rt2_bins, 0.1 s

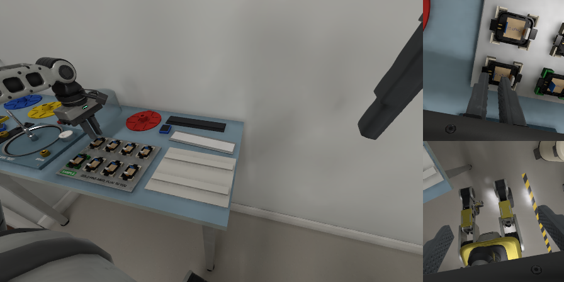R 267 -97 334, 0 0 -100, 0 -100 0, 110. L 340 580 51, 0 0 -100, -98 -18 0, 14. Base. Head 25 42. Camera 116 35 408, 67 31 -67, 42 -91 0

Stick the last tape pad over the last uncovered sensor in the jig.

0 128 128 128 128 128 128 0 126 138 143 128 128 127 130 128 128 128 128 128
